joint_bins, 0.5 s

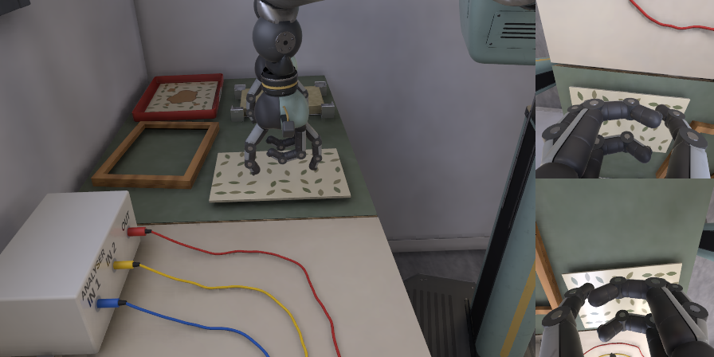R joints 103 -7 -109 79 -69 19 -19, 492 115 107, -4 4 -100, -96 -28 2, 90, tips 0 -54 145, 23 -22 97, 0 53 147, -23 -22 97. L joints 112 65 -120 122 -75 5 -17, 424 326 103, -2 -6 -100, 95 31 -3, 89, tips 0 55 145, 23 22 98, 0 -53 147, -23 22 98. Torso joints 760. Base. Camera 244 996 497, 26 -81 -52, -96 -28 -4

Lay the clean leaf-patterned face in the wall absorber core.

120 127 122 123 133 123 125 182 128 128 128 128 128 128 128 128 128 128 128 128 118 127 125 122 135 120 123 181 128 128 128 128 128 128 128 128 128 128 128 128 128 128 128 128
